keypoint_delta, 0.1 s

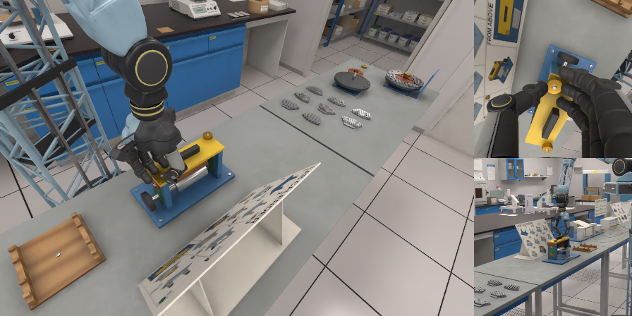R -144 445 368, 0 100 -1, -88 0 47, 22, tips 0 -20 175, 30 17 177, 0 24 178, -30 18 177. Camera 626, 7 71 70, 100 -9 0

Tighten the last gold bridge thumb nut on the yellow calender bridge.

R499501499489500491515501509t500500499i500500500m500501500r500499500
